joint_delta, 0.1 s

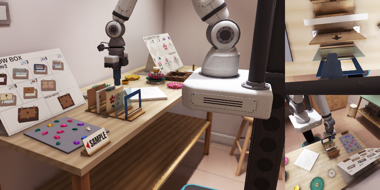R joints -16 29 125 1 26 23, 467 118 906, 0 1 -100, -14 -99 -1, 0. Torso joints 543. Base. Camera -43 1089 1200, 36 -88 -31, -93 -37 0

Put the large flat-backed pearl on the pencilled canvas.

R493502496497502515501 B500500500
